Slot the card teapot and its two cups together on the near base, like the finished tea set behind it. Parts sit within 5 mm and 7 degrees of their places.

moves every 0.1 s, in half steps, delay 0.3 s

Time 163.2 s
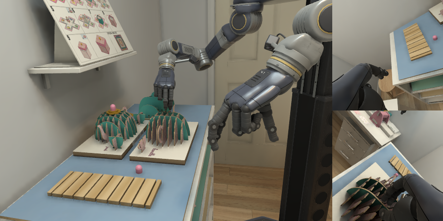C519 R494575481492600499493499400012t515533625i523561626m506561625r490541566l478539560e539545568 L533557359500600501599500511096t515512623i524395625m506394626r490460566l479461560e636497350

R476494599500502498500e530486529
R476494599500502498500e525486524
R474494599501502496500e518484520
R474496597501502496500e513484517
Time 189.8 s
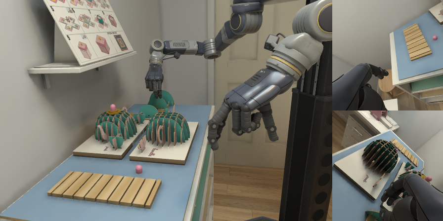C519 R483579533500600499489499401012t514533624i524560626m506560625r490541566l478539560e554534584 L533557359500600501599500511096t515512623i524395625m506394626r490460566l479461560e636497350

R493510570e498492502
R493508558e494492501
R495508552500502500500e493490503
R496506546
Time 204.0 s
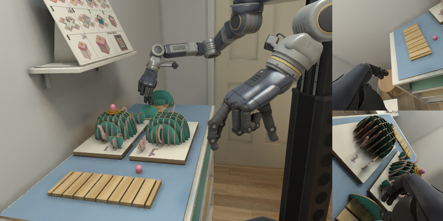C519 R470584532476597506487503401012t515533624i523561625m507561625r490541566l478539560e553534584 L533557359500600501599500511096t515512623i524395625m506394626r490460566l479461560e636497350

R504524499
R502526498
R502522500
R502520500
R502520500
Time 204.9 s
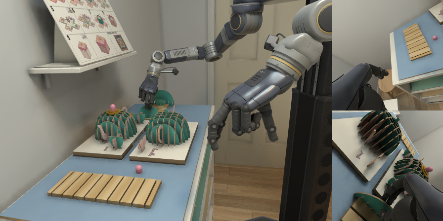C519 R470592531477597506487503401012t515533624i523561625m507561625r490541566l478539560e554538582 L533557359500600501599500511096t515512623i524395625m506394626r490460566l479461560e636497350

Rt501506500i498495499m499494498
hold
Rt501507499i498495498m499494497
Rt501508498i499495498m499495497
Rt501508498i500495498m499495498
Rt501509498i500496499
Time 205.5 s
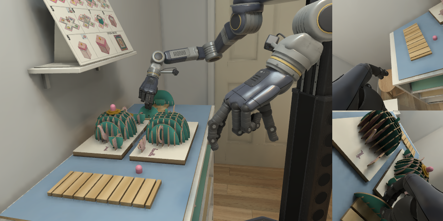C519 R470592531476597506487503401003t515538624i521556624m506556623r490541566l478539560e554538582 L533557359500600501599500511096t515512623i524395625m506394626r490460566l479461560e636497350

Rt501510497m499496498
Rt501512496m500495497
Rt501514495
Rt501515494i500495498m500494497
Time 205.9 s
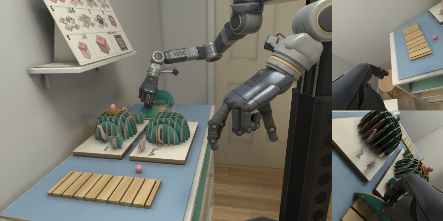C519 R470592531476597506487503401000t516540624i521555624m505553622r490541566l478539560e554538582 L533557359500600501599500511096t515512623i524395625m506394626r490460566l479461560e636497350

Ri500494498
hold
R502498500
R502486500
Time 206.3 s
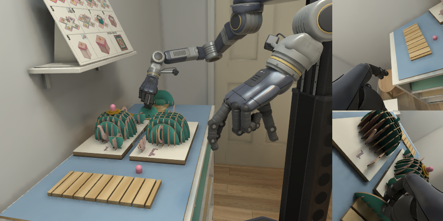C519 R470592531476597506487503401000t516541624i522555624m504553622r490541566l478539560e554538582 L533557359500600501599500511096t515512623i524395625m506394626r490460566l479461560e636497350

R502472500
R502458500e494476511
R502448500e493470513
R502452500
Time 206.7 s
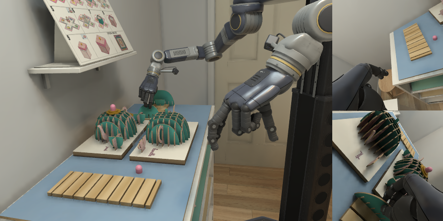C519 R470590531476597506487503401000t516541624i522555624m503553622r490541566l478539560e554537582 L533557359500600501599500511096t515512623i524395625m506394626r490460566l479461560e636497350

R502464500
R502480498
hold
hold
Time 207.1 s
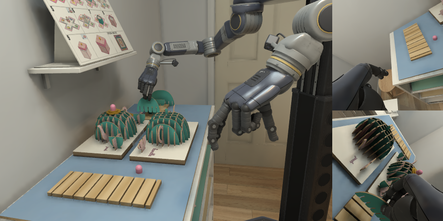C519 R470581532476597506486503401000t516541624i522556624m503553622r490541566l478539560e553532585 L533557359500600501599500511096t515512623i524395625m506394626r490460566l479461560e636497350

hold
R505480497
R510460490
R521446472
R531442452e494470509
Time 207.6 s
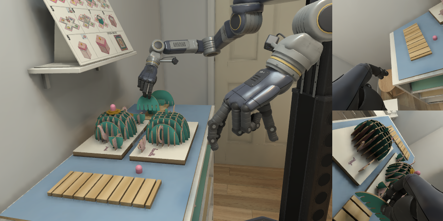C519 R470579531476597506487503401000t516541624i522556624m503553622r490541566l478539560e553531585 L533557359500600501599500511096t515512623i524395625m506394626r490460566l479461560e636497350

R543452434500498498500e490472506
R550468421e487482501
R554476416e484488498
R553480418e479490495
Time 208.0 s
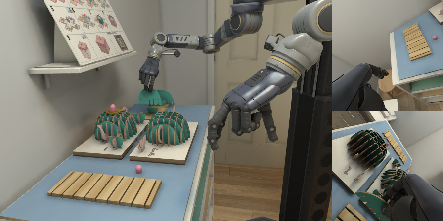C519 R474569525476597506486503401000t516541624i522556624m503553622r490541566l478539560e552527587 L533557359500600501599500511096t515512623i524395625m506394626r490460566l479461560e636497350

R553482418498498500500e470490489
R553484418e464490486
R553492419500498500500e457492480
R547504426e456498476
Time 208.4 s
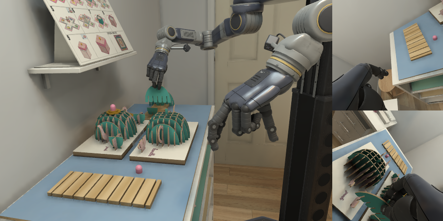C519 R485563507477597506487504401000t516541624i522556624m503553622r490541566l478539560e549523586 L533557359500600501599500511096t515512623i524395625m506394626r490460566l479461560e636497350

R533522452
R517532477
R508522493
hold
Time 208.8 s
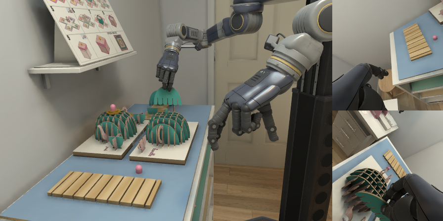C519 R496561490477597506489504401000t516541624i522556624m503553622r490541566l478539560e540521582 L533557359500600501599500511096t515512623i524395625m506394626r490460566l479461560e636497350

hold
hold
R500504500
R498510500
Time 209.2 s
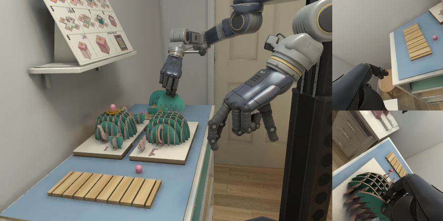C519 R498566486477597506489503401000t516541624i522556624m503553622r490541566l478539560e539524581 L533557359500600501599500511096t515512623i524395625m506394626r490460566l479461560e636497350

R500516502500498500500
R502520502
R502528502
R502536502
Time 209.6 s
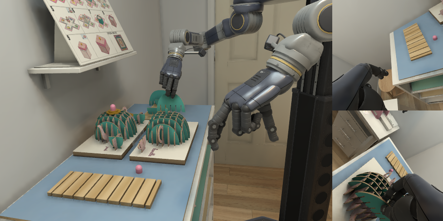C519 R498567486477597506489503401000t516541624i522556624m503553622r490541566l478539560e539525581 L533557359500600501599500511096t515512623i524395625m506394626r490460566l479461560e636497350

R502538500
R502536500
R502528500e504508499
R502520502
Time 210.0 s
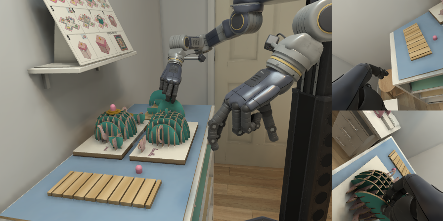C519 R498573486477597506490503401000t516541624i522556624m503553622r490541566l478539560e541528580 L533557359500600501599500511096t515512623i524395625m506394626r490460566l479461560e636497350

R502510502
hold
hold
Rt498494500i500503500m500504501
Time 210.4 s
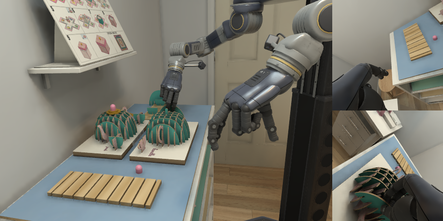C519 R498580486477597506490503401000t516541624i522556624m503553622r490541566l478539560e542531580 L533557359500600501599500511096t515512623i524395625m506394626r490460566l479461560e636497350

Rt499495500
Rt499495500i499503500m500504501
Rt499495501i499503500m500505502
Rt499498501i500502501m500502502
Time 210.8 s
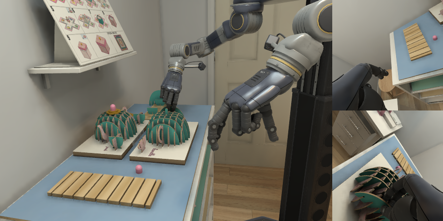C519 R498580486477597506490503401001t515539624i522557624m503555622r490541566l478539560e542531580 L533557359500600501599500511096t515512623i524395625m506394626r490460566l479461560e636497350

Rt499500500
Ri500499501m501499501
Rt500501500i500499500
hold
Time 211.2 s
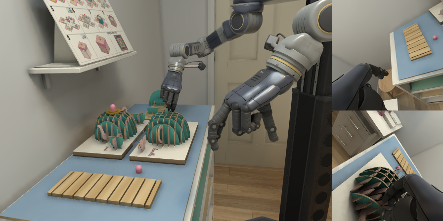C519 R498580486477597506490503401010t514535624i521560625m503559625r490541566l478539560e542531580 L533557359500600501599500511096t515512623i524395625m506394626r490460566l479461560e636497350

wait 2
R501482513t501498500i502501500m502502500
R497466530498500498500
R493472560499500496500t501498500
R489490588499502494500
R487500604497502493500
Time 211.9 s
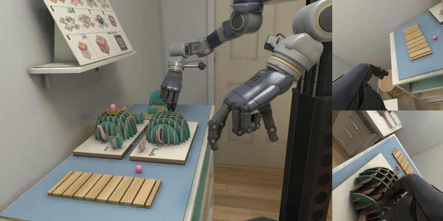C519 R498579487477597506490503401009t514535624i522560625m505559626r490541566l478539560e543530580 L533557359500600501599500511096t515512623i524395625m506394626r490460566l479461560e636497350

R486504608497500493500e566494527
R486506608497500493500e553492518
R484506607500502492500
R485504605500502492500
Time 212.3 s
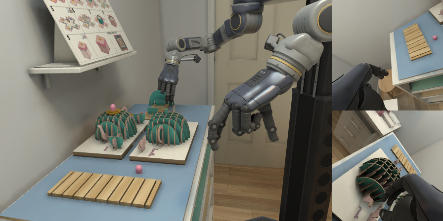C519 R495576504481598505489503401012t515533624i523560625m506561626r490541566l478539560e555528587 L533557359500600501599500511096t515512623i524395625m506394626r490460566l479461560e636497350

R487504606499500494500e525496506
R487506606499500494500e515492505
R486506608499500494500e505488505
R486506608499500494500e497490503
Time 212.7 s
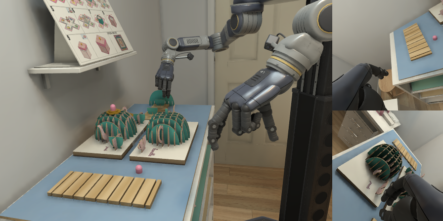C519 R492577528487599503488502401012t515533624i523560625m506561626r490541566l478539560e565527590 L533557359500600501599500511096t515512623i524395625m506394626r490460566l479461560e636497350

R485504605499502494500e487490501
R485506603500502492500e478488499
R486506601499500494500e472488498
R489504588499500494500e470488497
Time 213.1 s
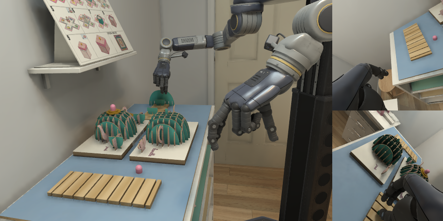C519 R489578551492600502488501401012t515533624i523560625m506561626r490541566l478539560e568525591 L533557359500600501599500511096t515512623i524395625m506394626r490460566l479461560e636497350

R492502574e470488497
R492502562501502496500e470488495
R494502554501502496500e468486495
R496502546
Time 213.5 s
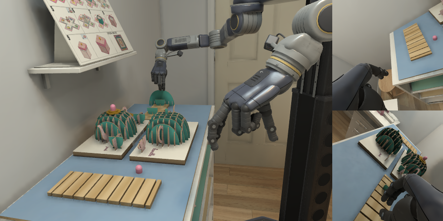C519 R486580573497600500487500401012t515533624i523560625m506561626r490541566l478539560e562523591 L533557359500600501599500511096t515512623i524395625m506394626r490460566l479461560e636497350

R497502540500500498500
R499500524
hold
hold
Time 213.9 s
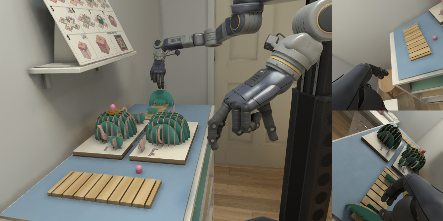C519 R484580585499600500487500401012t515533624i523560625m506561626r490541566l478539560e556520590 L533557359500600501599500511096t515512623i524395625m506394626r490460566l479461560e636497350

R502498498500500500500
hold
hold
R502512498
R502524498502500500500
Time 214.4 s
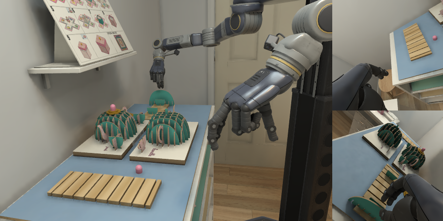C519 R484581588500600500487500401012t515533624i523560625m506561626r490541566l478539560e554520589 L533557359500600501599500511096t515512623i524395625m506394626r490460566l479461560e636497350

R502526498
R502522500
R502522500
R502518500
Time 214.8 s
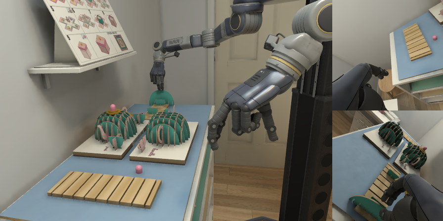C519 R484584588500600501487501401012t515533624i523560625m506561626r490541566l478539560e553521589 L533557359500600501599500511096t515512623i524395625m506394626r490460566l479461560e636497350

R502510498
hold
hold
hold
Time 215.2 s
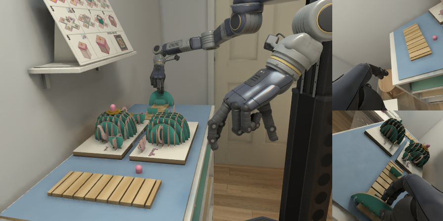C519 R484589588500600501487501401012t515533624i523560625m506561626r490541566l478539560e553524588 L533557359500600501599500511096t515512623i524395625m506394626r490460566l479461560e636497350

Rt501508499i498495499m499494497
hold
Rt501508499i498495499m499494497
Rt501506499i499495498m499495498
Rt501510498i499494498m499495498
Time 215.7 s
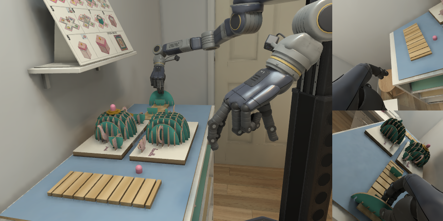C519 R484589588500600501487501401005t515537624i522558625m505557624r490541566l478539560e553524588 L533557359500600501599500511096t515512623i524395625m506394626r490460566l479461560e636497350

Rt501512496m500495497
Rt502514495i500494498m500494497
Rt502514495
Rt501515494
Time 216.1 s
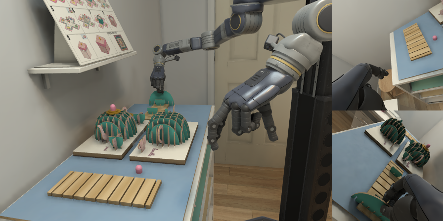C519 R484589588500600501487501401000t516541624i521555624m504554622r490541566l478539560e553524588 L533557359500600501599500511096t515512623i524395625m506394626r490460566l479461560e636497350

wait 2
R502484500
R502468500
R502450500e504474509
R504440499e508468512
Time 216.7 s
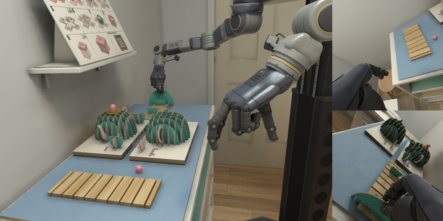C519 R484589588500600501487501401000t516542624i522556624m503554622r490541566l478539560e553524588 L533557359500600501599500511096t515512623i524395625m506394626r490460566l479461560e636497350

R504446499
R502458498
R502476500
hold
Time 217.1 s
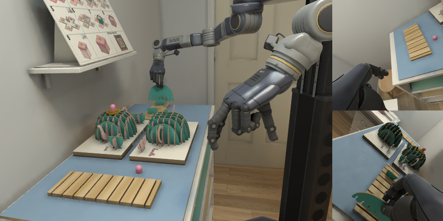C519 R484579588500600501487501401000t516542624i522556624m503554622r490541566l478539560e554519589 L533557359500600501599500511096t515512623i524395625m506394626r490460566l479461560e636497350

hold
hold
hold
hold
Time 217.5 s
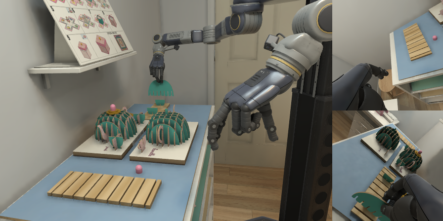C519 R484574588500600501487501401000t516542624i522556624m503554622r490541566l478539560e555517590 L532557359500600501599500511096t515512623i524395625m506394626r490460566l479461560e636497350

R502500498
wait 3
R505494477
R508490455
R510486445e523500507
R511484439e521498507
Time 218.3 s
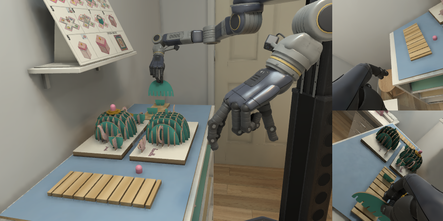C519 R484574587500600501487501401000t516542624i522556624m503554622r490541566l478539560e555517590 L533557359500600501599500511096t515512623i524395625m506394626r490460566l479461560e636497350

R512484429e520504504
R511484421498500500500e514504503
R512482408e510500502
R514478399e506500501
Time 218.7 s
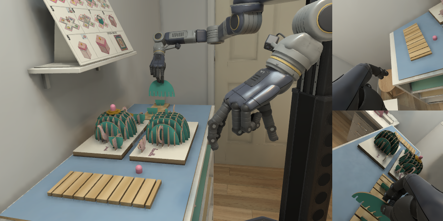C519 R486571575500600501487501401000t516542624i522556624m503554622r490541566l478539560e560517592 L533557359500600501599500511096t515512623i524395625m506394626r490460566l479461560e636497350

R516478393500498500500e498500500
R516478393e486500497
R516478393e480498496
R515478395498500500500e475496494
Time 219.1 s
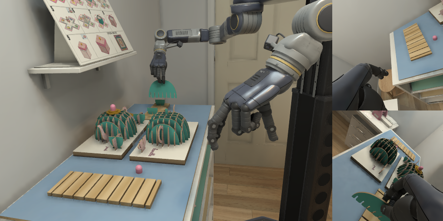C519 R488567554501600501487501401000t516542624i522556624m503554622r490541566l478539560e563518592 L533557359500600501599500511096t515512623i524395625m506394626r490460566l479461560e636497350

R515478395e467490493
R515478395e457488489
R516478393e450486485
R516478393e445484482
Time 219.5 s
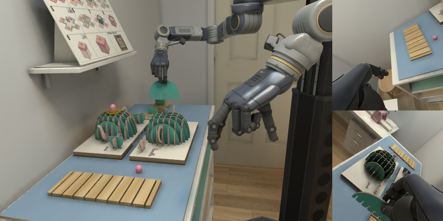C519 R491563530501600501488501401000t516542624i522556624m503554622r490541566l478539560e559517591 L533557359500600501599500511096t515512623i524395625m506394626r490460566l479461560e636497350

R515478395e436482474
R515478395e433482469
R515482397e429480460
R513490403498498500500e432482456
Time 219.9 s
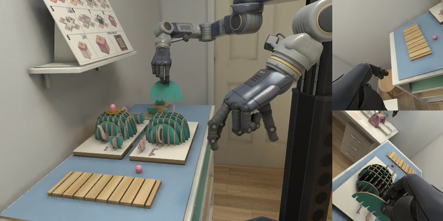C519 R494558506501600501488501401000t516542624i522556624m503554622r490541566l478539560e548513588 L533557359500600501599500511096t515512623i524395625m506394626r490460566l479461560e636497350

R511508431
R506524462
R505520487
hold
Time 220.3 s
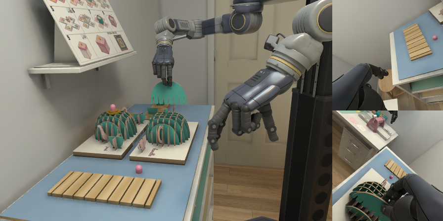C519 R496555484501600500489501401000t516542624i522556624m503554622r490541566l478539560e533509580 L533557359500600501599500511096t515512623i524395625m506394626r490460566l479461560e636497350

hold
hold
hold
hold
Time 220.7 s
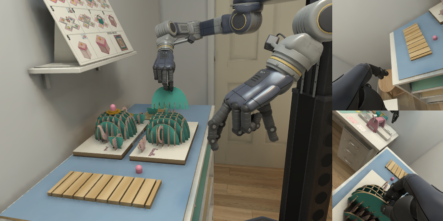C519 R497559481501600500489500401000t516542624i522556624m503554622r490541566l478539560e530510577 L533557359500600501599500511096t515512623i524395625m506394626r490460566l479461560e636497350

R500500502
R499498504
hold
hold
hold
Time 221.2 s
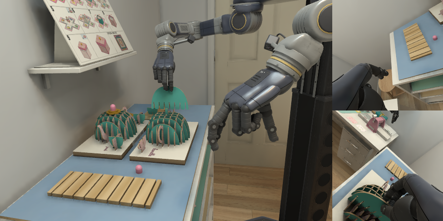C519 R497559481501600500489500401000t516542624i522556624m503554622r490541566l478539560e530510577 L533557359500600501599500511096t515512623i524395625m506394626r490460566l479461560e636497350

R502506502
R502512502
R502516502502502502500
R502520502
R504528501500500500500
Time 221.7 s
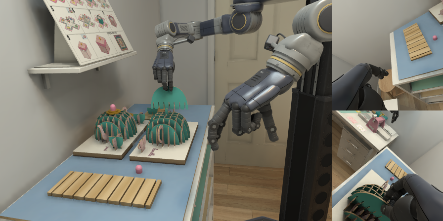C519 R497559482501600500489500401000t516542624i522556624m503554622r490541566l478539560e530511577 L533557359500600501599500511096t515512623i524395625m506394626r490460566l479461560e636497350

R502536500
R502542502e502520498
R502544502e502518498
R502544500e501518496
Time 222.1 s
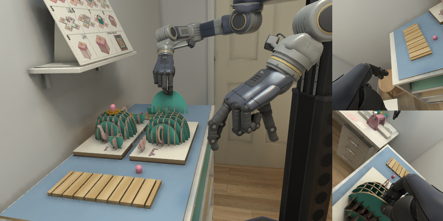C519 R497564482501600501488501401000t516542624i522556624m503554622r490541566l478539560e530513577 L533557359500600501599500511096t515512623i524395625m506394626r490460566l479461560e636497350

R502540500
R502530502
R502520502
R504510501
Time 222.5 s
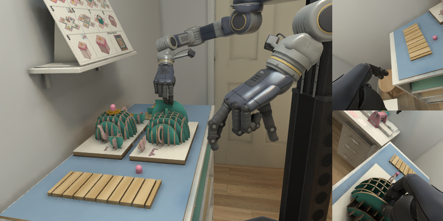C519 R496574482501600501488501401000t516542624i522556624m503554622r490541566l478539560e531518577 L533557359500600501599500511096t515512623i524395625m506394626r490460566l479461560e636497350

hold
hold
hold
hold
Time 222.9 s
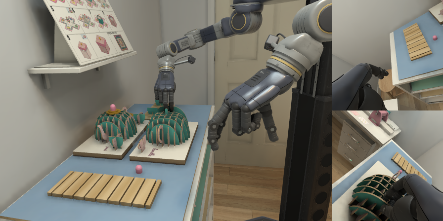C519 R497579482501600500488501401000t516542624i522556624m503554622r490541566l478539560e532521576 L533557359500600501599500511096t515512623i524395625m506394626r490460566l479461560e636497350

Rt499496499i500503500m500503500
Rt500498499i499503500
Rt500498499i499503500m500503500
Rt500495500i500503500m500503500
Rt499496501m500502501
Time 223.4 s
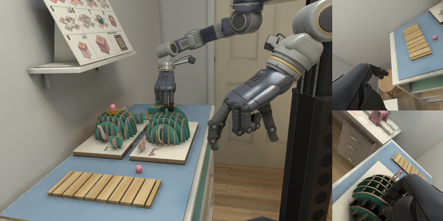C519 R497579482501600500488501401001t515540623i522557624m503555622r490541566l478539560e532521576 L533557359500600501599500511096t515512623i524395625m506394626r490460566l479461560e636497350

Rt498497501m500500501
Ri500499500
Rt499499500i500497500m501499501
hold
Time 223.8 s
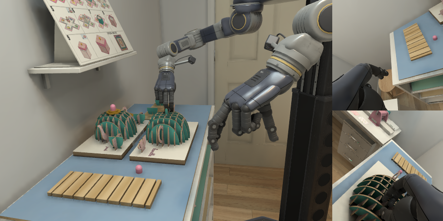C519 R497579482501600501488501401009t514535624i521561624m503558623r490541566l478539560e532520576 L533557359500600501599500511096t515512623i524395625m506394626r490460566l479461560e636497350

Ri500499500m500500501
hold
Ri500501501
R501498504t501498501i502502501m502504501
R499484514
R495472530i502501500m503504501
R493482560t501500500m501501500
